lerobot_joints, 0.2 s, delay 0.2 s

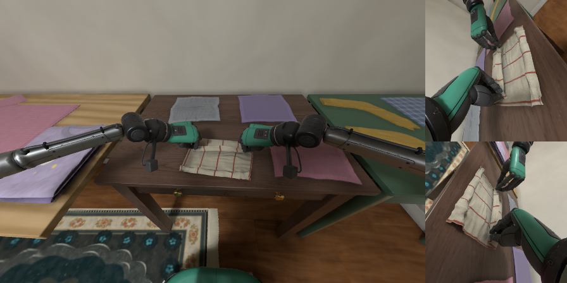R joints 82 60 -81 116 70 -38 -21, 529 -116 807, 40 2 -92, 27 95 14, 0, tips 15 41 125, 23 52 126, 3 51 126, -12 47 122, -28 49 110. L joints 81 60 -79 114 75 -35 -27, 536 82 811, 40 -4 -91, -25 96 -16, 0, tips 15 -40 125, 22 -51 126, 3 -49 126, -12 -47 122, -28 -49 109. Torso joints 153. Base. Head 3 32. Camera 182 -19 1197, 70 6 -71, 5 -100 -3
{"right_j1.pos": 82.5, "right_j2.pos": 59.9, "right_j3.pos": -80.5, "right_j4.pos": 116.3, "right_j5.pos": 70.0, "right_j6.pos": -38.4, "right_j7.pos": -21.4, "right_grip.pos": 0, "right_thumb_x.pos": 14.6, "right_thumb_y.pos": 41.2, "right_thumb_z.pos": 125.1, "right_index_x.pos": 22.5, "right_index_y.pos": 51.6, "right_index_z.pos": 126.1, "right_middle_x.pos": 3.3, "right_middle_y.pos": 51.5, "right_middle_z.pos": 126.3, "right_ring_x.pos": -12.4, "right_ring_y.pos": 46.5, "right_ring_z.pos": 121.9, "right_little_x.pos": -27.7, "right_little_y.pos": 49.0, "right_little_z.pos": 109.5, "left_j1.pos": 80.8, "left_j2.pos": 60.2, "left_j3.pos": -79.3, "left_j4.pos": 114.3, "left_j5.pos": 75.0, "left_j6.pos": -34.8, "left_j7.pos": -26.9, "left_grip.pos": 0, "left_thumb_x.pos": 14.8, "left_thumb_y.pos": -40.0, "left_thumb_z.pos": 124.6, "left_index_x.pos": 21.7, "left_index_y.pos": -51.5, "left_index_z.pos": 126.0, "left_middle_x.pos": 3.1, "left_middle_y.pos": -48.6, "left_middle_z.pos": 125.9, "left_ring_x.pos": -12.2, "left_ring_y.pos": -47.4, "left_ring_z.pos": 122.0, "left_little_x.pos": -27.6, "left_little_y.pos": -48.6, "left_little_z.pos": 109.0, "t1.pos": 153.4, "forward.pos": 0.0, "left.pos": 0.0, "turn_left.pos": 0.0, "pan.pos": 3.0, "tilt.pos": 31.9}

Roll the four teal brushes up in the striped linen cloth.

{"right_j1.pos": 79.7, "right_j2.pos": 61.9, "right_j3.pos": -80.0, "right_j4.pos": 120.3, "right_j5.pos": 59.0, "right_j6.pos": -36.7, "right_j7.pos": -9.9, "right_grip.pos": 0, "right_thumb_x.pos": 16.0, "right_thumb_y.pos": 55.8, "right_thumb_z.pos": 119.9, "right_index_x.pos": 20.2, "right_index_y.pos": 41.5, "right_index_z.pos": 122.5, "right_middle_x.pos": 3.9, "right_middle_y.pos": 47.2, "right_middle_z.pos": 124.1, "right_ring_x.pos": -12.4, "right_ring_y.pos": 47.2, "right_ring_z.pos": 121.9, "right_little_x.pos": -27.6, "right_little_y.pos": 49.5, "right_little_z.pos": 109.5, "left_j1.pos": 78.1, "left_j2.pos": 62.3, "left_j3.pos": -78.9, "left_j4.pos": 118.3, "left_j5.pos": 63.4, "left_j6.pos": -32.4, "left_j7.pos": -14.8, "left_grip.pos": 0, "left_thumb_x.pos": 16.2, "left_thumb_y.pos": -53.3, "left_thumb_z.pos": 119.8, "left_index_x.pos": 20.3, "left_index_y.pos": -43.3, "left_index_z.pos": 122.9, "left_middle_x.pos": 4.1, "left_middle_y.pos": -44.4, "left_middle_z.pos": 123.6, "left_ring_x.pos": -12.2, "left_ring_y.pos": -48.1, "left_ring_z.pos": 121.8, "left_little_x.pos": -27.7, "left_little_y.pos": -49.0, "left_little_z.pos": 109.0, "t1.pos": 153.5, "forward.pos": -0.1, "left.pos": 0.2, "turn_left.pos": 0.0, "pan.pos": 3.0, "tilt.pos": 31.9}
